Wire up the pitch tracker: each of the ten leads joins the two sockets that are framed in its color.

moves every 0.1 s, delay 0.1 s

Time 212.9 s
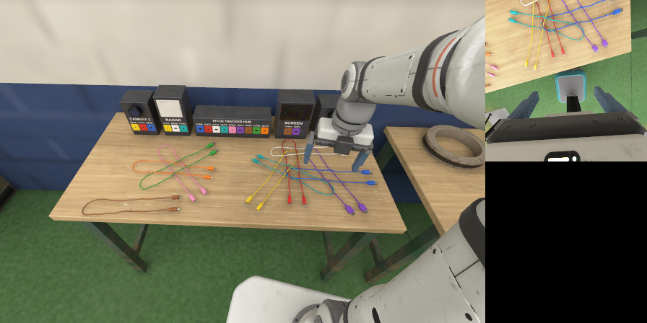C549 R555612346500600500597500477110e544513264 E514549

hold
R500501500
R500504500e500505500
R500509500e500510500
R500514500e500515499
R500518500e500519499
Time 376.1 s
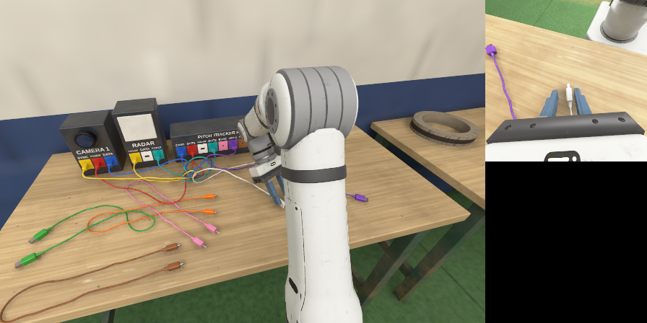C538 R530625367541578452423500436031e520530319 E488538

R504497503
R504497503
R504497504
R505498504
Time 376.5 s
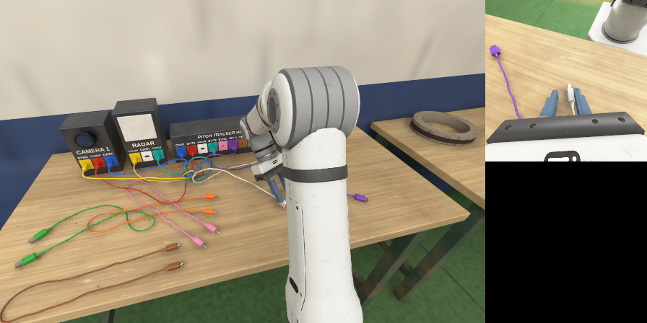C538 R532624369541578452423500436031e521530319 E488538

R505500504
R505501504
R504501504
R504500503
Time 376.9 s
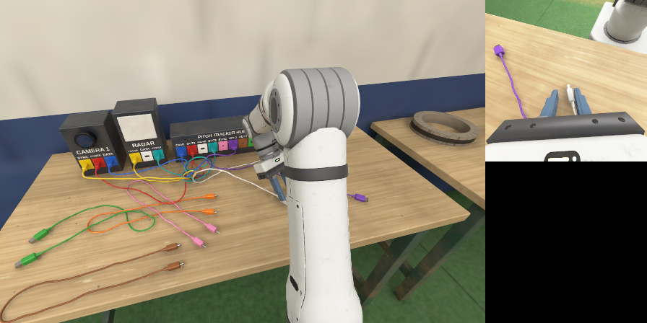C538 R534624371541578452423500436031e522531320 E488538

R503497502
R500494500
R496492497
R493491494
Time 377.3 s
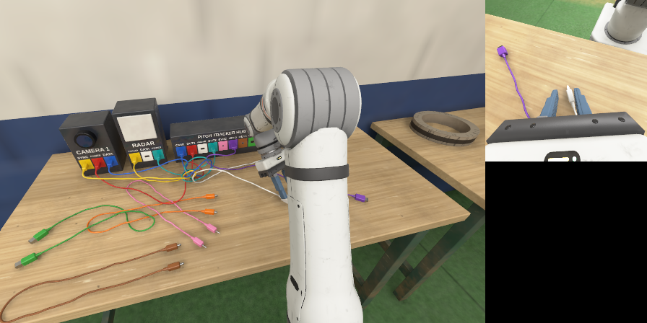C538 R534622371541578452423500436031e522530320 E488538

R494494494
R496497496
R498499498
hold
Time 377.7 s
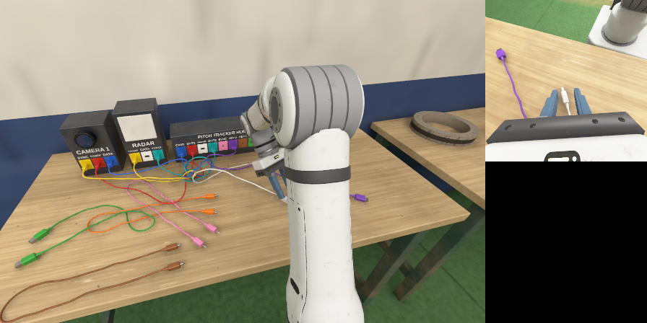C538 R532620369541578452423500436031e521529318 E488538

hold
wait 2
R501502501504497503493
R502504502508494507500
R503504501512491512500
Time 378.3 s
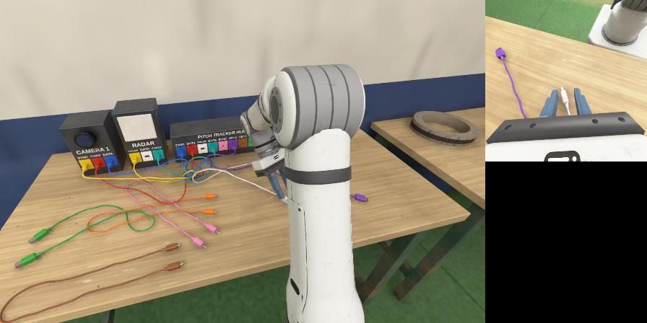C538 R532621369540581456425500433025e522527314 E488538

R503505502514489514500
R502506501512490513500
R501508500508493509500
R500507500504496505500
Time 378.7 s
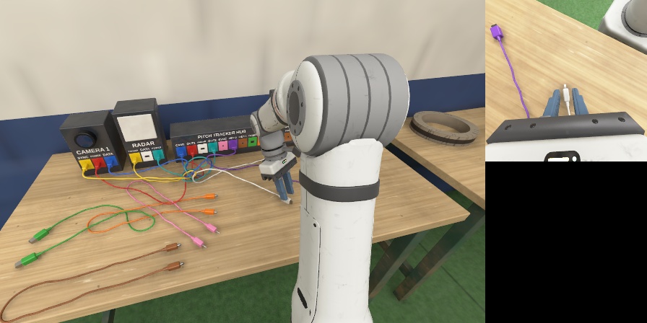C538 R533624370528593476436500423024e525522304 E488538

R500505500502499502476
hold
R500501500500500500500
hold
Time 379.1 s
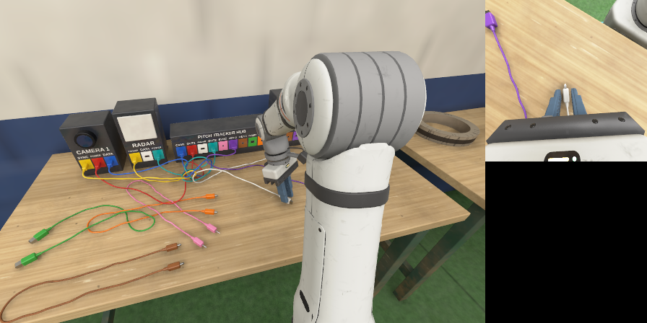C538 R533626370526594479437500422012e526522303 E488538

hold
hold
R500500500499500500500
R500499501496500503500
R501499502491500508500
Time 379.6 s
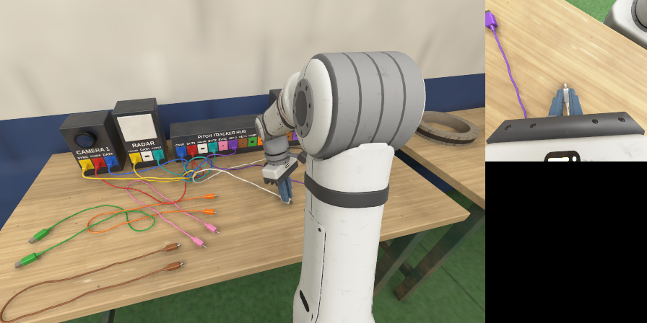C538 R533625370526594478437499422010e526523304 E488538

R502499502484500513500
R502499502478500517500
R502500503476500519500
R503501503476500519500
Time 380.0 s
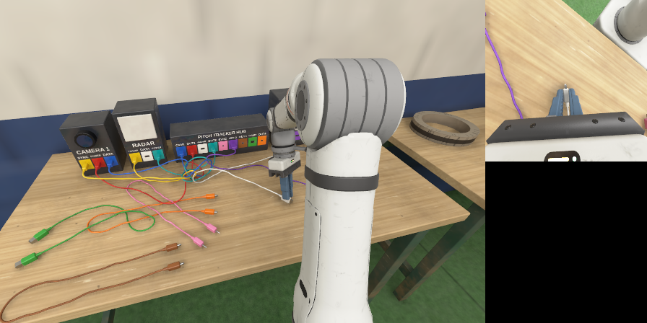C538 R534625371507589454441466426010e530529319 E488538

R503501502477500518500
R502502502479500517500
R501502501484501513500
R500501500490500508510
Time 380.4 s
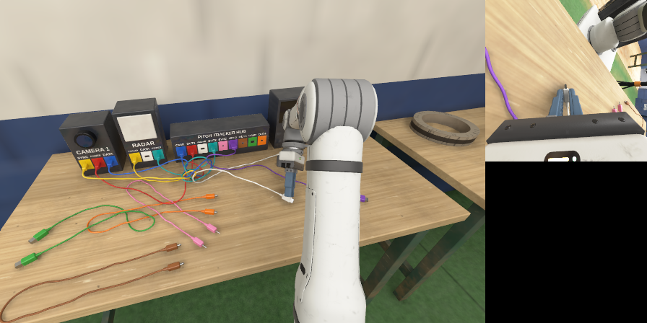C538 R534626372484566427456429445010e536541334 E488538

R500501499496500503505
hold
R500501499500500500500
R501501500
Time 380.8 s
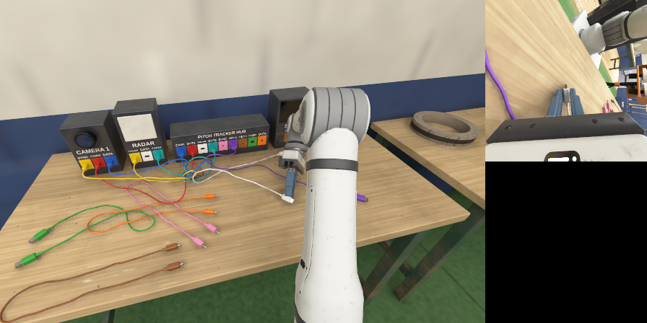C538 R535625372482563424459425448015e537543337 E488538

R502501501
R503501503
R504500505
R505500506501500499515
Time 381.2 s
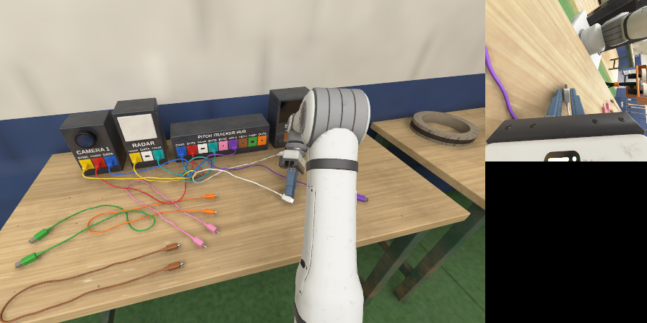C538 R535625373482562424459425448015e537543337 E488538

R505499506
R505497506501500498500
R504493505504499493500
R504491505508499486500
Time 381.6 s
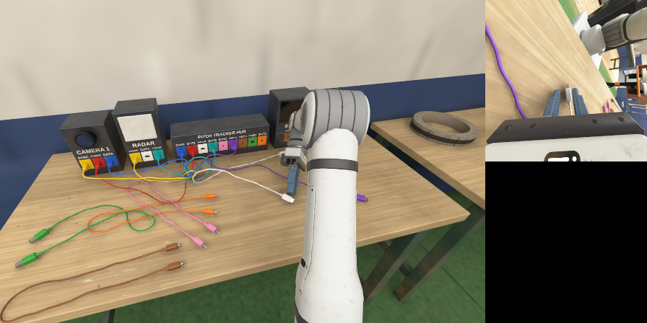C538 R537624375483563425457426448030e537543337 E488538

R500489501512498479500
R498492498515496475500
R497494498516495474500
R496495497516495473500
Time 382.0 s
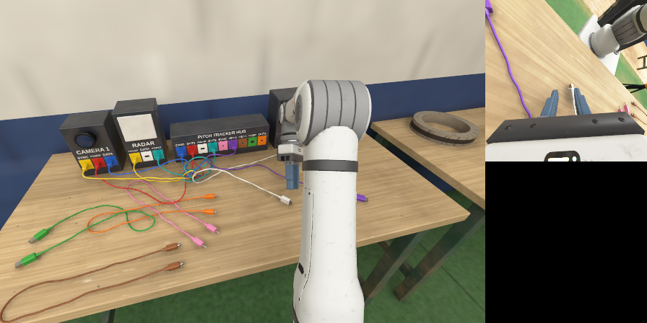C538 R537621375509578438441454434030e529534326 E488538

R496496496515494474500
R495496496513494476500
R495496497510496482500
R496497497507497489500
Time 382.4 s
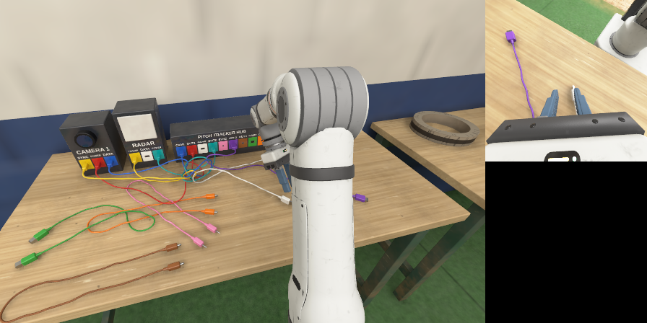C538 R535619374542579456436492424030e522529318 E488538

R498498498503498495500
hold
hold
hold
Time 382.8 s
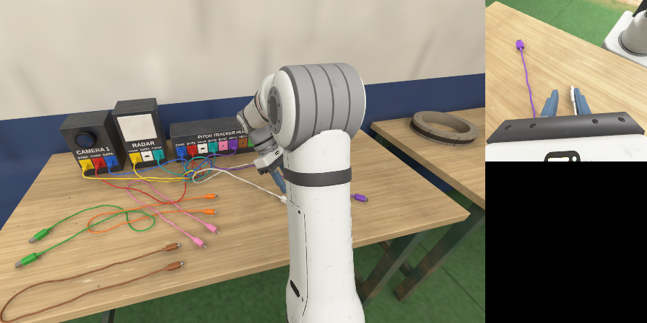C538 R534618373549578461438500422030e520528316 E488538

hold
R499503497502500503494
R498506494505500506500
R497509491509500511500
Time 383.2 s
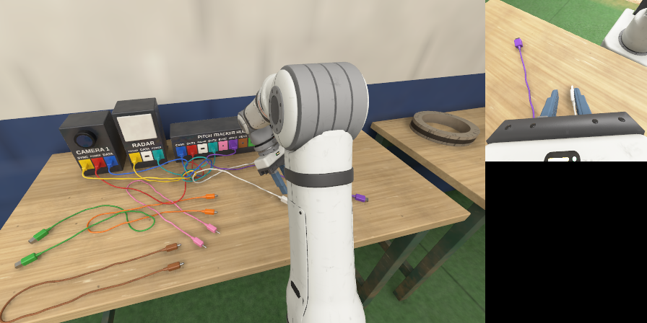C538 R534620372546581463438500422024e521527313 E488538

R497511491512500514500
R498511493509500511500
R499511497
R499509500
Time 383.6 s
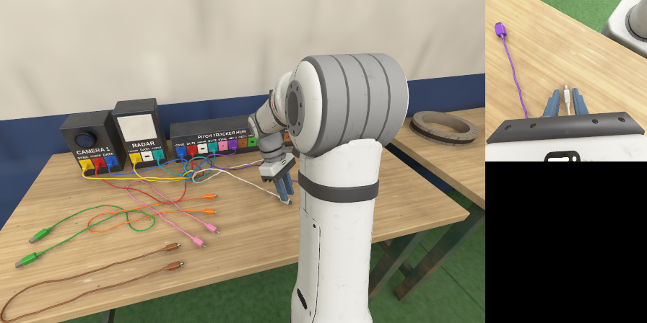C538 R533624369533590474438500422024e524523306 E488538

R499505500500500500476
R500502499
hold
R500500500
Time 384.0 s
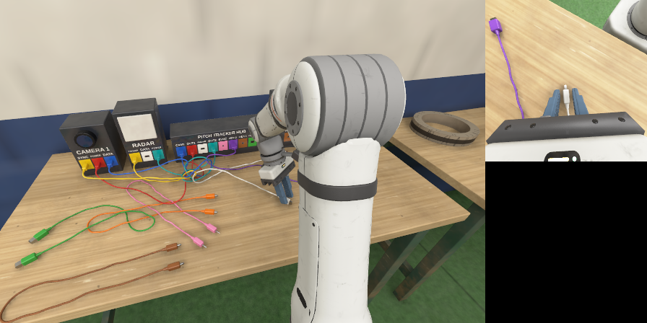C538 R533626369533591474438500422014e524524307 E488538

hold
hold
hold
R503498498500499500500
R507496495
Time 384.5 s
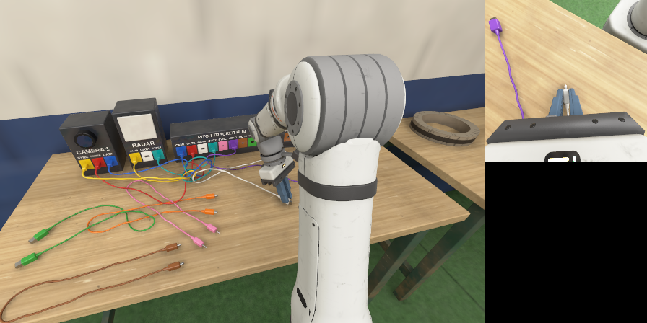C538 R534625368534590474438500421011e524524306 E488538

R512494490500497500500
R517494486500495500500
R520496484500493500500
R521498483500492500500
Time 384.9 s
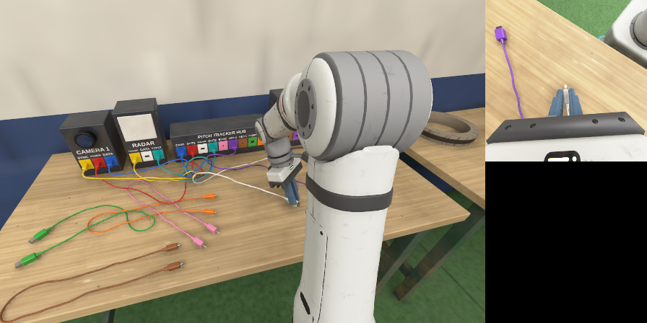C538 R540624364535591476444500417011e526521300 E488538

R521499482500491500500
R521500482500491500500
R519502484500493500500
R516504487500496499500
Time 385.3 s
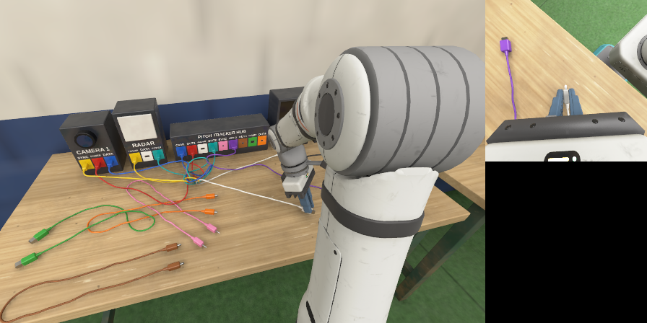C538 R548624356537591481454500411011e528519291 E488538

R512503491500498499500
R508502494
hold
hold
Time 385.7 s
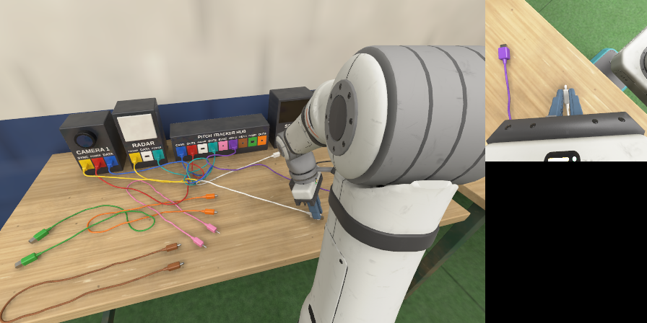C538 R552625353538591482456500410011e529518289 E488538

hold
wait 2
R500500501495500502500
R499500502490500505500
R494500506482500508500
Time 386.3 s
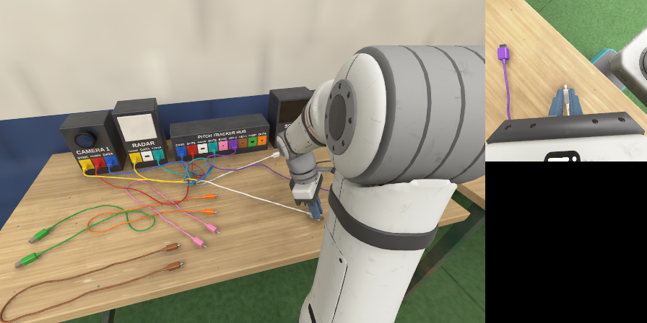C538 R552625354535590475456492411011e530519292 E488538

R489500508477500511500
R488501510474500513500
R490501508473500513500
R495502506475500512500
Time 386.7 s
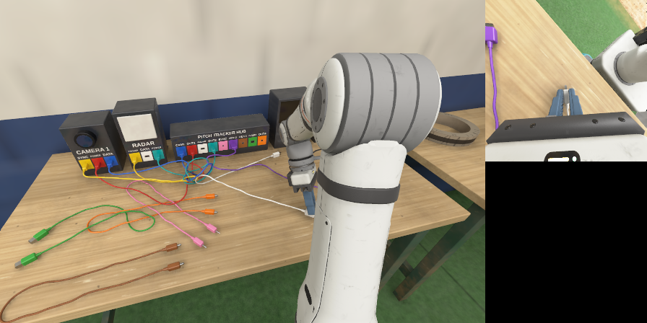C538 R547625357520580443461453421011e532527314 E488538

R499502503478500511500
R501501501483500508500
R500501501489500505510
R500501500495500502504
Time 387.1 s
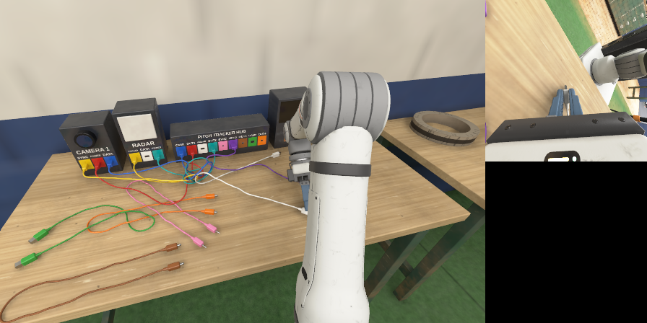C538 R547626359511566425468431435011e534535327 E488538

hold
R502501501502500499500
R503501503504500498500
R502501504507499496500
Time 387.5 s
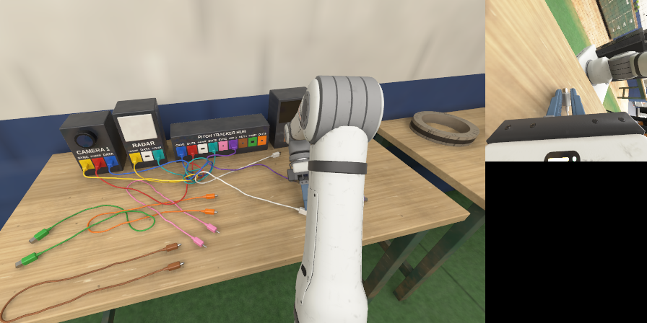C538 R547625359510565425468430436015e535535327 E488538

R502500504508498494500
R501499503510497492500
R502498503513497490500
R502499503514497488500
